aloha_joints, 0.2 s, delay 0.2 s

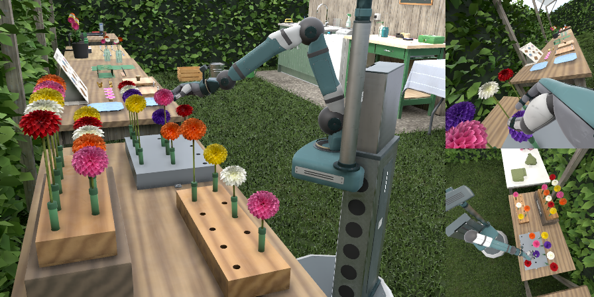R joints -24 12 115 -17 78, 623 293 192, 40 82 -41, 89 -46 -6, 11, tips 15 28 125, 16 65 126, 7 43 74. Torso joints 491. Base. Camera -477 1546 581, 53 -78 -34, -83 -56 1
[-0.422, 0.216, 2.011, -0.290, 1.357, 0.12, 0.015, 0.028, 0.125, 0.016, 0.065, 0.126, 0.007, 0.043, 0.074, 0.491, 0.000, 0.000, 0.000]

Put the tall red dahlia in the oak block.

[-0.352, 0.449, 1.685, -0.199, 1.349, 0.12, 0.015, 0.028, 0.125, 0.016, 0.065, 0.126, 0.006, 0.043, 0.074, 0.490, 0.000, 0.000, 0.000]
